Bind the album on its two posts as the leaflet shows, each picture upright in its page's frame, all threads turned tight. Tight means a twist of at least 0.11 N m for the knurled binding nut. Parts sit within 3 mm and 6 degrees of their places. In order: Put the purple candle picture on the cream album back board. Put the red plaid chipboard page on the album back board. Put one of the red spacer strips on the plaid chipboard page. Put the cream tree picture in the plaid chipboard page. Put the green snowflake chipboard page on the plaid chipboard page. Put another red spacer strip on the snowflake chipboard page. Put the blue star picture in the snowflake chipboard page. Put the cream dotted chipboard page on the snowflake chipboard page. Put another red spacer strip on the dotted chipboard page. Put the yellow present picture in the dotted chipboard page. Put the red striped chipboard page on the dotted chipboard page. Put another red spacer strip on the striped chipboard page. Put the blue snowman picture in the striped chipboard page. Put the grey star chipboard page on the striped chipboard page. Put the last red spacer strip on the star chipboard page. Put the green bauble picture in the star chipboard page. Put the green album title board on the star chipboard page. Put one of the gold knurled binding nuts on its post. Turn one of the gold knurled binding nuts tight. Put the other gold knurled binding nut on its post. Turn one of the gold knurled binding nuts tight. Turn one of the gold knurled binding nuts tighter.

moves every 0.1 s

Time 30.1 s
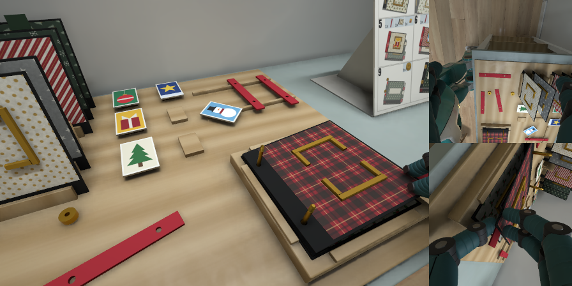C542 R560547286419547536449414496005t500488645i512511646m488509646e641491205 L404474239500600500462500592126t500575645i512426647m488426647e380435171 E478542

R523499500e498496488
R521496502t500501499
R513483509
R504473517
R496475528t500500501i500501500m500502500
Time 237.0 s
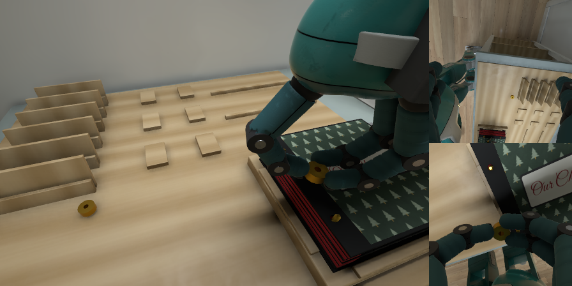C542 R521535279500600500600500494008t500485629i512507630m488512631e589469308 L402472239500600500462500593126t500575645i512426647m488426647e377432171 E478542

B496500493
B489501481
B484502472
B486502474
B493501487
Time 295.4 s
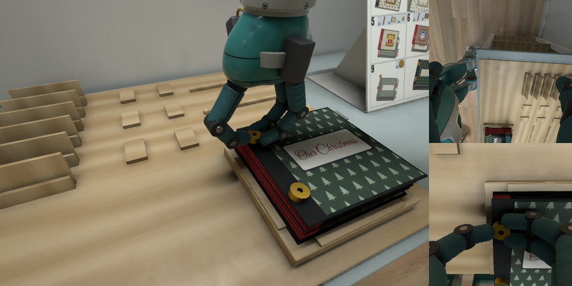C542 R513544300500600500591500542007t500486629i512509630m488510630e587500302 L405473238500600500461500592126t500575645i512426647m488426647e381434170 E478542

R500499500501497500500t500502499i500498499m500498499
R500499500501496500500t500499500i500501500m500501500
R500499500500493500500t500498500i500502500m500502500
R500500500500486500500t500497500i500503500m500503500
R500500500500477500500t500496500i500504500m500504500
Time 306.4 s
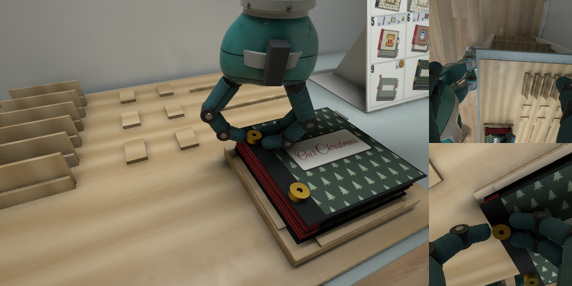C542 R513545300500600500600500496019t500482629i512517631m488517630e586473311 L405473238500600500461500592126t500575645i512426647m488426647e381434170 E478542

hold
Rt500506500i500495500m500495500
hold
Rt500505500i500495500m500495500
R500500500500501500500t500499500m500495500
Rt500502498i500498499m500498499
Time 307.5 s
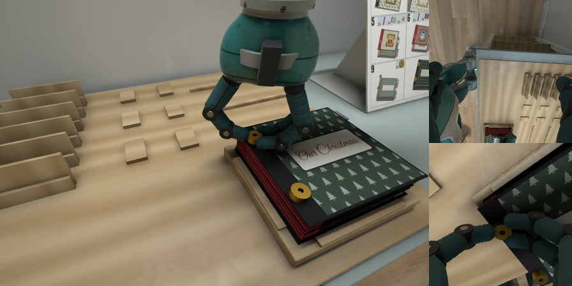C542 R513545300500600500598500479008t500486629i512512630m488512630e586473311 L405473238500600500461500592126t500575645i512426647m488426647e381434170 E478542

R501499500500538500500i500494498
R501500500500550500500t500505497i500495498
R501500500500556501500t500506497
R501500500500557501500m500495498
R501500499499557500500
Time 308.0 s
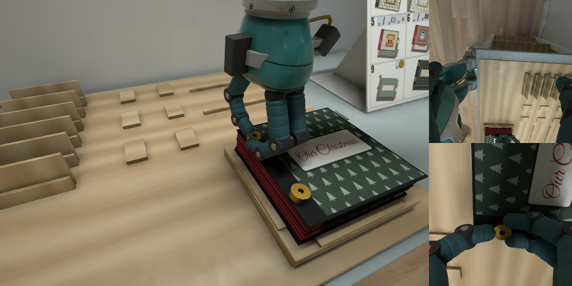C542 R514545300500600500539500408008t500487629i512511630m488512630e588476310 L405473238500600500461500592126t500575645i512426647m488426647e381434170 E478542

R500500499499557500500e501504500
R500500499500557500500
R500499499500557500500
R500499499500557500500
R500500499500557500500
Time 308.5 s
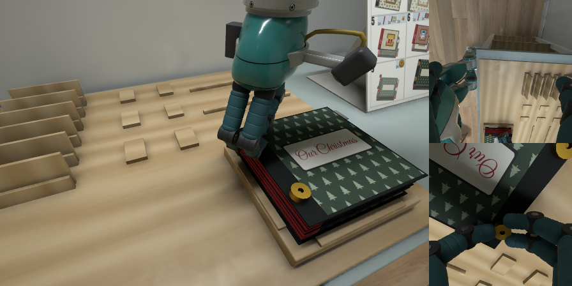C542 R514544300500600500438500422008t500487629i512511630m488512630e588479309 L405473238500600500461500592126t500575645i512426647m488426647e381434170 E478542

R500500499500557500500
R499500499500557501500
R499500499500557501500
R499500499500557500500
R499500499500557500500e499507498
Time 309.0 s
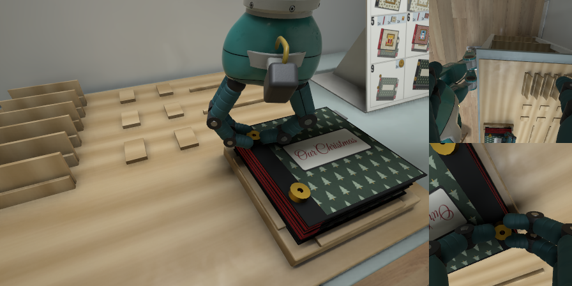C542 R514545300500600500401500517008t500487629i512511630m488511630e588485308 L405473238500600500461500592126t500575645i512426647m488426647e381434170 E478542

R499500500500557500500
R499499500499557500500
R499500500499557500500
R499500501500557500500
R499500501500557500500
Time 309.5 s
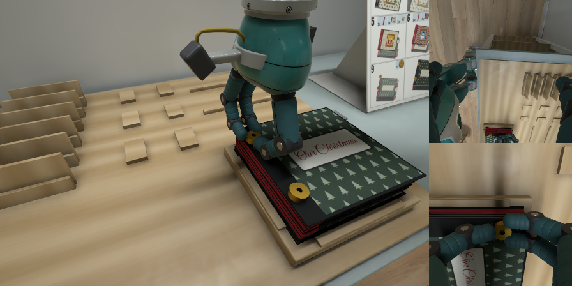C542 R514545300500600500467500595008t500487629i512511630m488511630e588490306 L405473238500600500461500592126t500575645i512426647m488426647e381434170 E478542

R499500500500557500500
R500500501500557500500e499510497
R500500501500557500500
R500500501500557500500
R500499501500557500500
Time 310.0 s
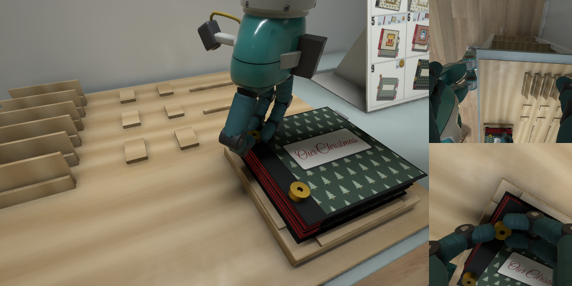C542 R513544300500600500567500574008t500487629i512511630m488511630e588497304 L405473238500600500461500592126t500575645i512426647m488426647e381434170 E478542

R500500501500553500500
R501500500500534500500
hold
hold
hold
R500499500500499500500t500503498i500498499m500497499
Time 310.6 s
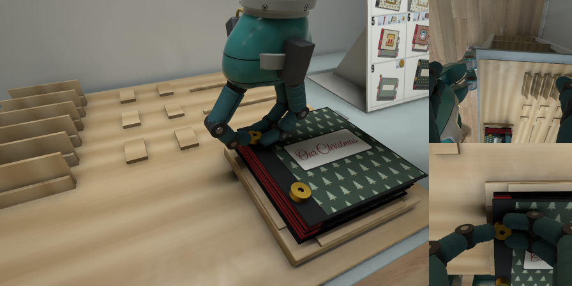C542 R513544300500600500591500542008t500486629i512511630m488511630e587501302 L405473238500600500461500592126t500575645i512426647m488426647e381434170 E478542

R500498500500498500500t500501500i500499500m500499500
R500498500500496500500t500498500i500501500m500501500
R500498500500493500500t500497500i500503500m500503500
R500499500500486500500t500497499i500504499m500504499
R500500500500477500500t500497499i500504499m500504499
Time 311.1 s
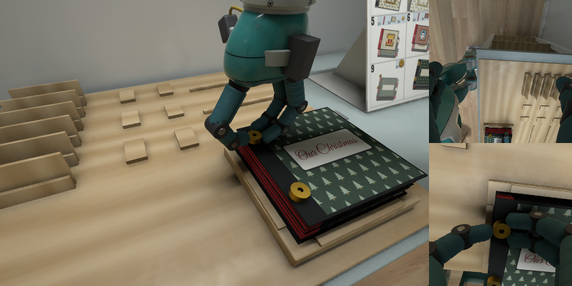C542 R513544300500600500583500556015t500483629i512514630m488515630e587500303 L405473238500600500461500592126t500575645i512426647m488426647e381434170 E478542

R500500499500463500500e502488505
R500500499500450500500t500499500i500502500m500502500
R500500500500445500500
R500500500500444500500m500501501
R501500500500443500500
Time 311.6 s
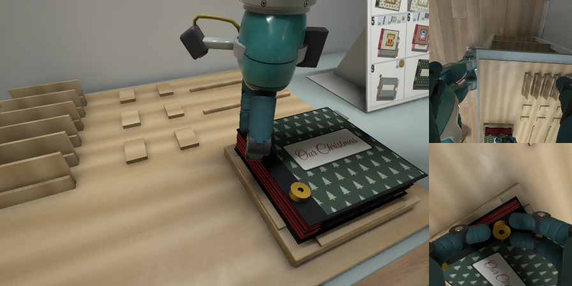C542 R513544300500600500502500600019t500481629i512517630m488517630e588493305 L405473238500600500461500592126t500575645i512426647m488426647e381434170 E478542

R500500499500443500500
R500500500500444500500
R501500500500444500500
R501500500500443500500
R500500500500443500500
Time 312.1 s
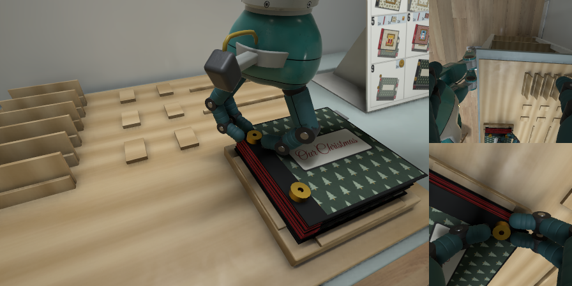C542 R514544300500600500414500550019t500481629i512517630m488518631e588487307 L405473238500600500461500592126t500575645i512426647m488426647e381434170 E478542

R500500501501444500500
R501500500500444500500
R501499500500443500500
R500500500500443500500
R500500501501444500500e498488503
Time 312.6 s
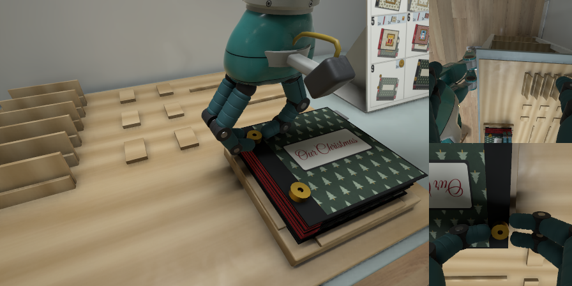C542 R514544300499600500414499449019t500481629i512517630m488518631e588482308 L405473238500600500461500592126t500575645i512426647m488426647e381434170 E478542

R500500501501444500500
R500499501500443499500
R500500500500443499500
R500500500500444500500
R500500501500444500500
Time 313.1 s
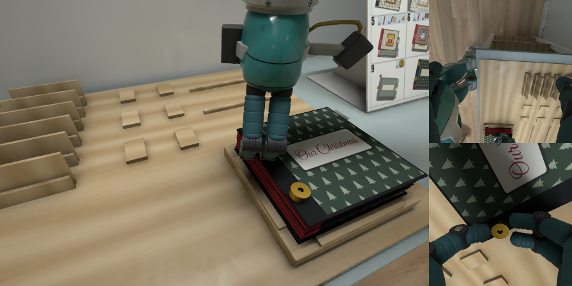C542 R514544300500600500502500400019t500481629i512517630m488518631e588477310 L405473238500600500461500592126t500575645i512426647m488426647e381434170 E478542

R499500501500443500500
R499500501500443500500
R500500500501444500500
R500500500501444500500
R500501500500443500500
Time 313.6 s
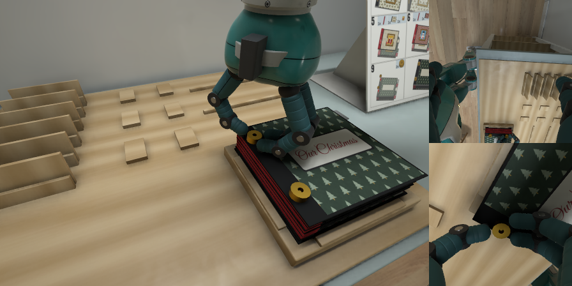C542 R514544300500600500588500453019t500481629i512517630m488518631e587474310 L405473238500600500461500592126t500575645i512426647m488426647e381434170 E478542

R499501500500447500500
R499500500500467500500
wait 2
R500500500500500500500
hold
Rt500504501i500496501m500496500
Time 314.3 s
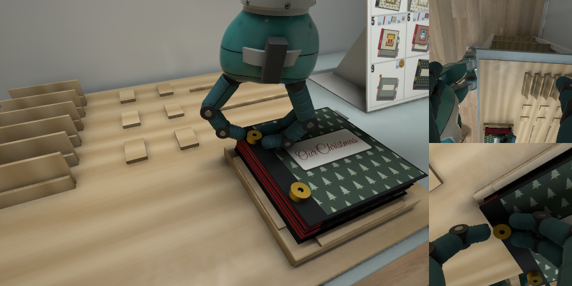C542 R513544300500600500600500491019t500481629i512517630m488518631e586472311 L405473238500600500461500592126t500575645i512426647m488426647e381434170 E478542

Rt500505501m500495500
R501501499t500505500i500495500m500495500
R501501499500501500500t500499500i500495500m500495500
R501500500t500500499i500499499m500499499
R501500500500501500500t500505497i500496498m500496498
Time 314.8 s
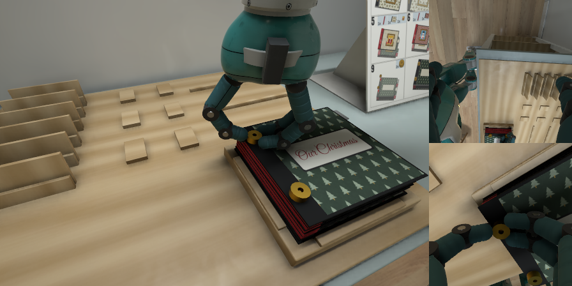C542 R514544300500600500600500490012t500483630i512512631m488513631e587472311 L405473238500600500461500592126t500575645i512426647m488426647e381434170 E478542

R500500500500501500500t500511493i500493495m500493495
R500500500500504500500t500514491i500490494m500490494
R500500500500507500500t500513492i500491495
R501499500500514500500t500513493i500491496m500490495
R501499500500523500500i500491495
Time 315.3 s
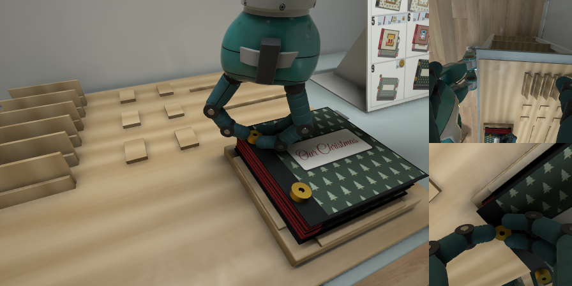C542 R514544300500600500596500474007t500487628i512509629m488511629e587473311 L405473238500600500461500592126t500575645i512426647m488426647e381434170 E478542

R501500500500537500500m500490495e501501499
R501500499500548500500
R501499499500545500500
R501500499500535500500
R501500499500529500500
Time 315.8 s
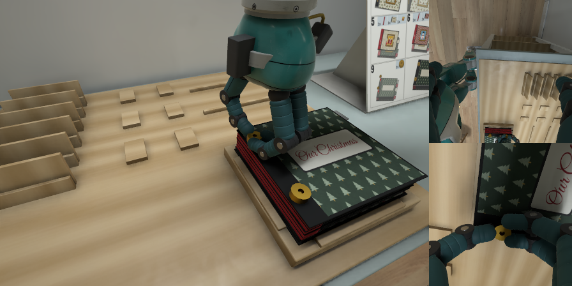C542 R514545300500600500554500416006t500487629i512509629m488511629e587475310 L405473238500600500461500592126t500575645i512426647m488426647e381434170 E478542

R501499499500528500500
R500499499500527501500
R500500499500526501500
R500500499500527500500
R500499499500527500500
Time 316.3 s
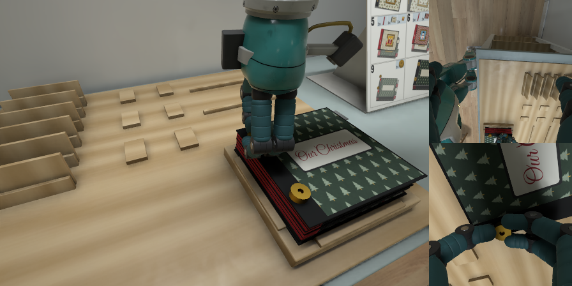C542 R514545300500600500506500400006t500487629i512509629m488511629e588477309 L405473238500600500461500592126t500575645i512426647m488426647e381434170 E478542

R500499499500526500500
R500499499500526500500
R500500499500527500500
R500500499500526500500
R500499499500519500500
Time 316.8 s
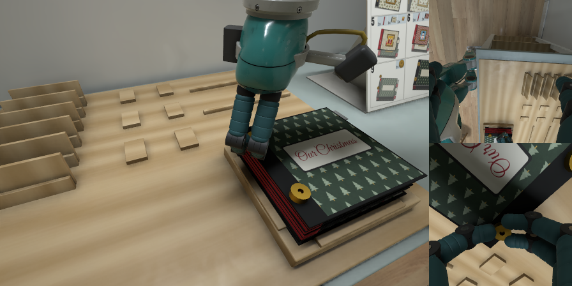C542 R514545300500600500459500409006t500487629i512509629m488511629e588480309 L405473238500600500461500592126t500575645i512426647m488426647e381434170 E478542

R500499499500512500500
R500499499500509500500e500498501
R500500500500509500500
R500500500500509500500
R500499499500510500500
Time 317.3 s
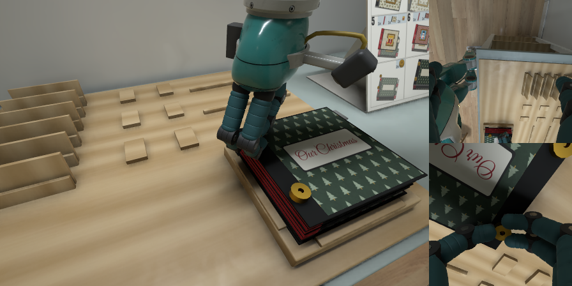C542 R514545300500600500443500418006t500487629i512509629m488511630e588480309 L405473238500600500461500592126t500575645i512426647m488426647e381434170 E478542

R500499499500516500500
R500499499500523500500
R500499499500526500500
R499499500500527500500
R499499500500527500500
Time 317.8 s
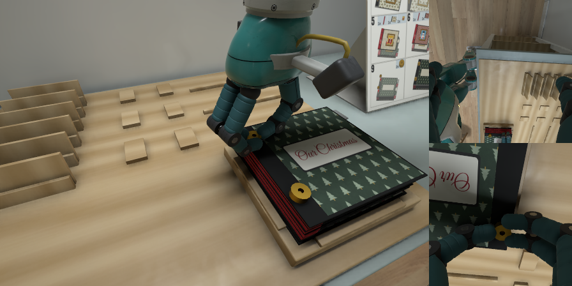C542 R514544300500600500413500451006t500487629i512509629m488511630e588482309 L405473238500600500461500592126t500575645i512426647m488426647e381434170 E478542

R499499500500527501500
R499499500500527501500
R499499500500527500500
R499499500500527500500
R499499500500526500500
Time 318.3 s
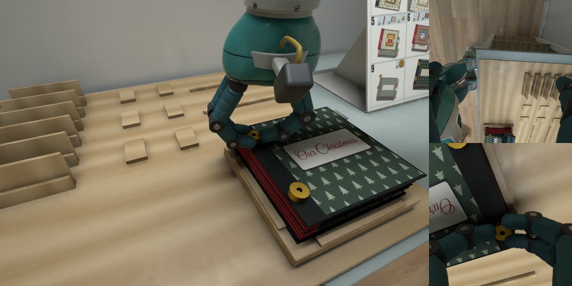C542 R514544300499600500400499500006t500487629i512509629m488511630e589484308 L405473238500600500461500592126t500575645i512426647m488426647e381434170 E478542

R500500499500526500500
R500500500500527500500e499501500
R500499500500527500500
R499499500500527500500
R499499500500527500500
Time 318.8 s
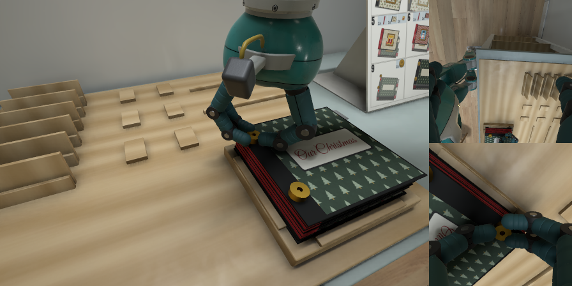C542 R514544300500600500412500548006t500487629i512509629m488511630e588486307 L405473238500600500461500592126t500575645i512426647m488426647e381434170 E478542

R500499500500527500500
R500499500500527500500
R500500500500526500500
R500500500500526500500
R500499500500526500500
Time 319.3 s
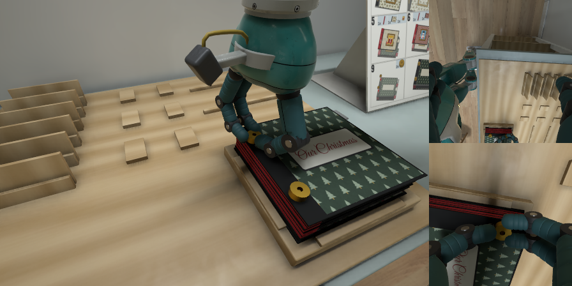C542 R514544300500600501446500584006t500487628i512509629m488511630e588489307 L405473238500600500461500592126t500575645i512426647m488426647e381434170 E478542

R500499500499520500500
R500500500500512500500
R500500500500509500500
R500499500500509500500
R500499500500509500500
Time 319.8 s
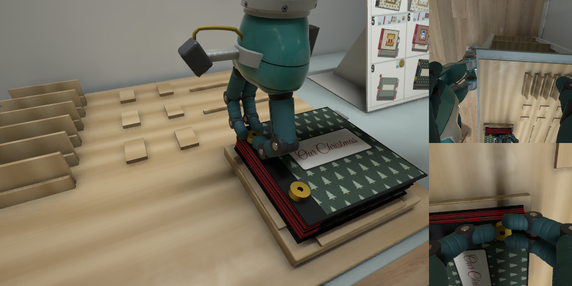C542 R514544300500600500467500595006t500487628i512509629m488511630e588491306 L405473238500600500461500592126t500575645i512426647m488426647e381434170 E478542

R500499500500510501500
R500499500500516501500
R500499500500523500500
R500500500500526500500
R500500501500527500500
